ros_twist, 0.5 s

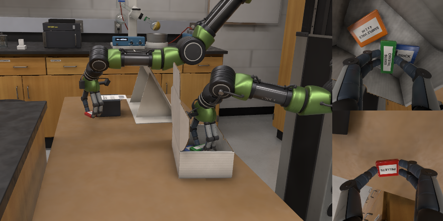R 664 -424 65, 0 0 -100, -35 94 0, 45, tips 0 -30 145, 12 31 146, -12 31 146. L 387 -5 48, 0 0 -100, 19 -98 0, 27, tips 0 22 145, 12 -22 146, -12 -21 146. Base. Camera 887 856 464, -38 -88 -29, -92 39 3

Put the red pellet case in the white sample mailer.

right_twist: {linear: {x: 0.001, y: 0.003, z: 0.000}, angular: {x: 0.00, y: 0.00, z: 0.00}}
right_gripper: {position: 0.030}
right_thumb: {thumb_x: 0.000, thumb_y: 0.000, thumb_z: 0.000}
right_index: {index_x: 0.000, index_y: 0.000, index_z: 0.000}
right_middle: {middle_x: 0.000, middle_y: 0.000, middle_z: 0.000}
left_twist: {linear: {x: -0.001, y: 0.000, z: 0.001}, angular: {x: 0.01, y: 0.01, z: 0.00}}
left_gripper: {position: 0.012}
left_thumb: {thumb_x: 0.000, thumb_y: 0.000, thumb_z: 0.000}
left_index: {index_x: 0.000, index_y: 0.000, index_z: 0.000}
left_middle: {middle_x: 0.000, middle_y: 0.000, middle_z: 0.000}
cmd_vel: {linear: {x: 0.000, y: 0.000}, angular: {z: 0.000}}
